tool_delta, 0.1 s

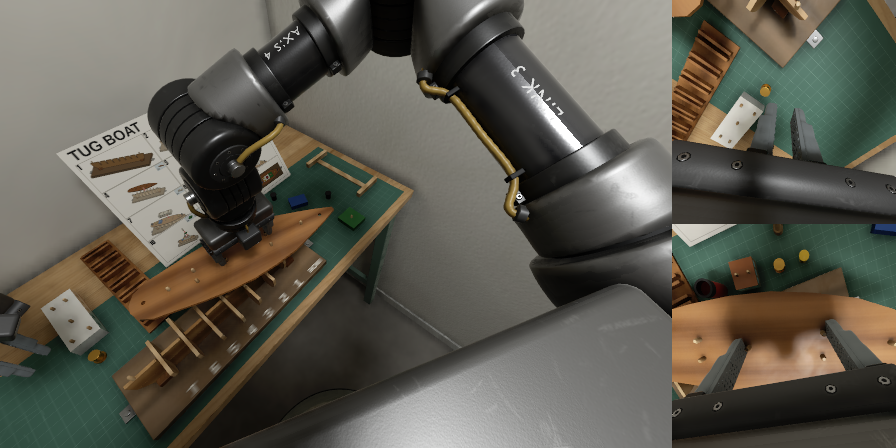R -173 442 297, -16 97 20, 74 -2 68, 91. L -439 436 93, 0 100 0, -19 0 -98, 18. Base. Camera 598, 0 79 61, 100 0 0

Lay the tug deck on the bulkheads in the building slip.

R487448506508500477489 L500500500 B500500500
